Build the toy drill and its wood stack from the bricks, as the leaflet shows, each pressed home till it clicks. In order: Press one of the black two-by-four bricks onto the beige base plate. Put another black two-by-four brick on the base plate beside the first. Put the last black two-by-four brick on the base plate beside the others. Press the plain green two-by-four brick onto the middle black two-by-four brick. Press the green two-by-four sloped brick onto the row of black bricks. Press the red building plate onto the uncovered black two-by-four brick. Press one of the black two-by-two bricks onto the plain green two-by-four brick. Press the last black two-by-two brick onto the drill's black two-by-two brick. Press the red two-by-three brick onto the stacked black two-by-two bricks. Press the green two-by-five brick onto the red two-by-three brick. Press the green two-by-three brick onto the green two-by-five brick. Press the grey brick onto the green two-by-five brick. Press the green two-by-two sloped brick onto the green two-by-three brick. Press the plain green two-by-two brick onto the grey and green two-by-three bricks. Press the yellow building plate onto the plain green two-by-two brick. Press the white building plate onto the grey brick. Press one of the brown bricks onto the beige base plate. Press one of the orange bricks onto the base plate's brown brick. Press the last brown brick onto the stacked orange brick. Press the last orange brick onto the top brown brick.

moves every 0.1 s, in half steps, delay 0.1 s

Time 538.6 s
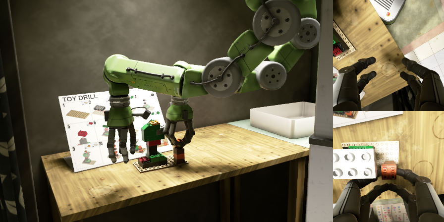C511 R509582522497600507593501538025t519481646i518522646m482505641r482495641e588523519 L464575474500600500485500401057t518537647i518463647m482463646r482536646e536516446

hold
hold
hold
R503498500
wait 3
R503500500
R504502499
R506502498500498500500
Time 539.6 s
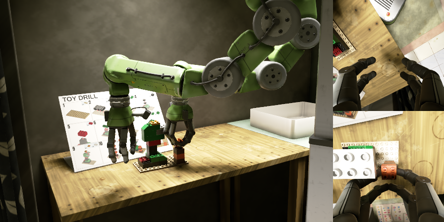C511 R509582522497600507593501538025t519481646i518522646m482505641r482495641e588523519 L464575474500600500485500401057t518537647i518463647m482463646r482536646e536516446

R506502498
R504502499
R503502500
R501502502
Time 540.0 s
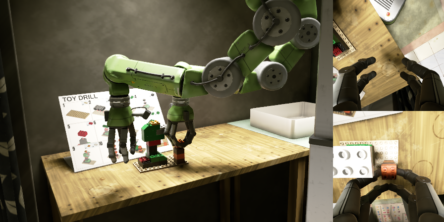C511 R510583521497600507592500539025t519481646i518522646m482505641r482495641e589523519 L464575474500600500485500401057t518537647i518463647m482463646r482536646e536516446

R501502502
R503504500
hold
R502502499
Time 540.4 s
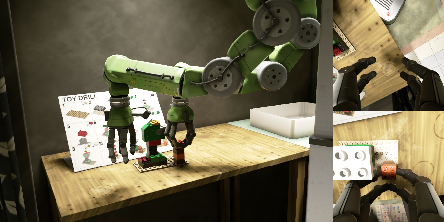C511 R510584522497600507592501539025t519481646i518522646m482505641r482495641e589523519 L464575474500600500485500401057t518537647i518463647m482463646r482536646e536516446

hold
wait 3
R503510500
R504518499
R506522501
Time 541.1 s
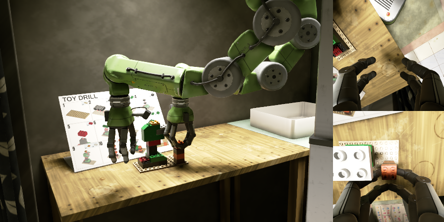C511 R510584522496600507592501539025t519481646i518522646m482505641r482495641e589524519 L464575474500600500485500401057t518537647i518463647m482463646r482536646e536516446

R506522501
R506524501
R506524501
hold
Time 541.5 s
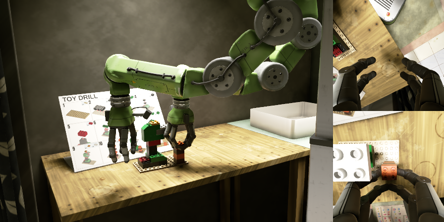C511 R510585522495600508592501538025t519482645i518522646m482505641r482495641e589524518 L465574474500600500485500401057t518537647i518463647m482463646r482536646e536516446

hold
R506512501
R506502501
R503502500
hold
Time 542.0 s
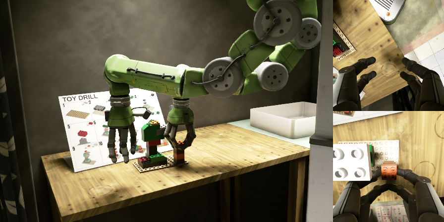C511 R510585522496600508592501539025t519481646i518522646m482505641r482495641e589524518 L465575474500600500485500401057t518537647i518463647m482463646r482536646e536516446

hold
hold
R503500500t500513496i500480494m500491496r500509496
R503498500500500500500t500501500i500499500m500499500r500501500
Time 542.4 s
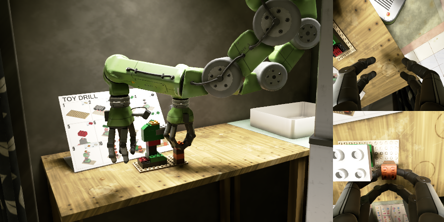C511 R510585522496600507592501539025t519481646i518522646m482505641r482495641e589524519 L464575474500600500485500401057t518537647i518463647m482463646r482536646e536516446

Rt500499500i500501500m500501500r500499500
Rt500499500i500501500m500501500r500499500
Rt500499499i500501499m500502499r500498499
Rt500498500i500502500m500502500r500498500
Rt500491500i500509500m500515503r500484503
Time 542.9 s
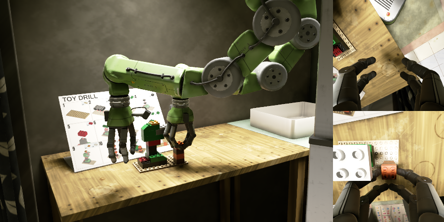C511 R510585522496600507592501539030t519478646i518525646m482508641r482493642e589524518 L464575474500600500485500401057t518537647i518463647m482463646r482536646e536516446

R500498500t499488500i500510500m500520504r500480504
Rt499492500i500507500m500519504r500481504
Ri500501500m500512502r500488502
R503498500t500499500i500500501m500508501r500492501
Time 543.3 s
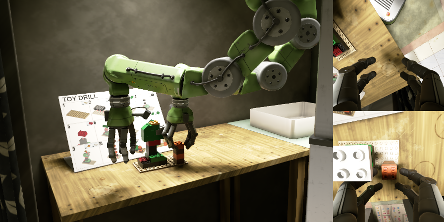C511 R509585522496600507592501539050t518468646i518533646m482525645r482475645e589524518 L464575474500600500485500401057t518537647i518463647m482463646r482536646e536516446

R503488500t500494501i500506501m500510501r500490501
R504476499t500488500i500512500m500514501r500486500
R505454496t500484500i500516499m500517500r500483500
R505436493t500483500i500518499m500518500r500481500
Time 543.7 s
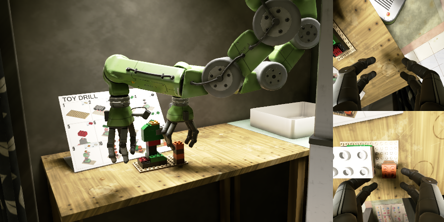C511 R509583522496600507592501539056t518464647i518536647m482535646r482465647e589523518 L464575474500600500485500401057t518537647i518463647m482463646r482536646e536516446

R507420487496500498500t500486500i500515500m500515500r500484500
R509414485495500497500m500510500
R497420497493500495500
R481430515491500495500
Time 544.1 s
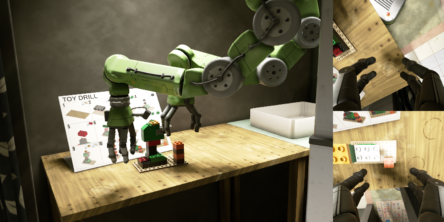C511 R511567519497600505592501539097t518443647i518557647m482556647r482443647e588519518 L464575474500600500485500401057t518537647i518463647m482463646r482536646e536516446

R463440540491500495500
R449446561491500495500
R442452575489500496500
R442458578489500496500
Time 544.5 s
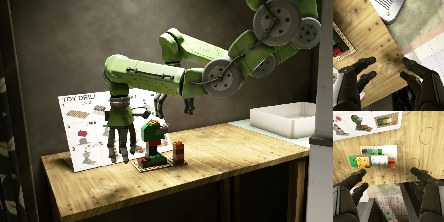C511 R505555525500600499592500539099t518442647i518558647m482558647r482442647e577511521 L464575474500600500485500401057t518537647i518463647m482463646r482536646e536516446

R440460579492500496500
R442464581492500496500
R442468581490500498500
R444472581490500498500
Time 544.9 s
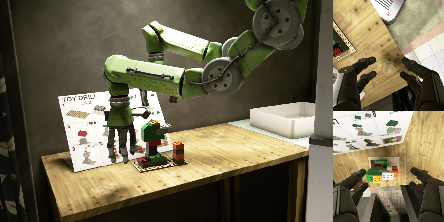C511 R492546541504600491592500539099t518442647i518558647m482558647r482442647e560500531 L464575474500600500485500401057t518537647i518463647m482463646r482536646e536516446

R448476576493500498500
R454480568493500498500
R463486556494500499500
R474490544496500501500
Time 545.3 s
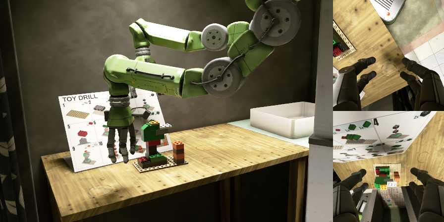C511 R480541558508598484592499539099t518442647i518558647m482558647r482442647e546487542 L464575474500600500485500401057t518537647i518463647m482463646r482536646e536516446

R484494528
R493494516
R498496507
hold
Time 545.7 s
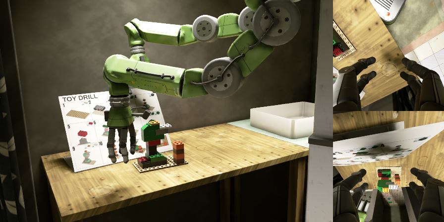C511 R474539566508598481592500539099t518442647i518558647m482558647r482442647e540480548 L464575474500600500485500401057t518537647i518463647m482463646r482536646e536516446

hold
hold
hold
R504500499
hold
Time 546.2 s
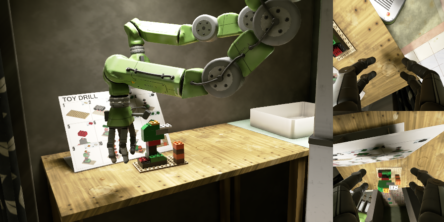C511 R473538567508598481592500539099t518442647i518558647m482558647r482442647e540480548 L464575474500600500485500401057t518537647i518463647m482463646r482536646e536516446

hold
hold
hold
hold
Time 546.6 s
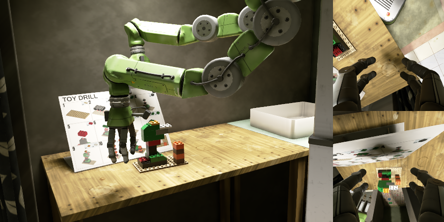C511 R474539567508598481592500539099t518442647i518558647m482558647r482442647e540480548 L464575474500600500485500401057t518537647i518463647m482463646r482536646e536516446

hold
hold
hold
hold
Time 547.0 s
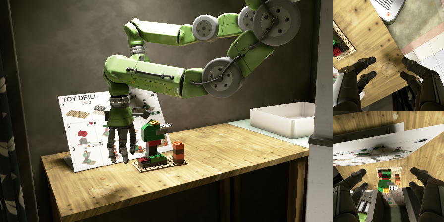C511 R474539567508598481592500539099t518442647i518558647m482558647r482442647e540480548 L464575474500600500485500401057t518537647i518463647m482463646r482536646e536516446

done
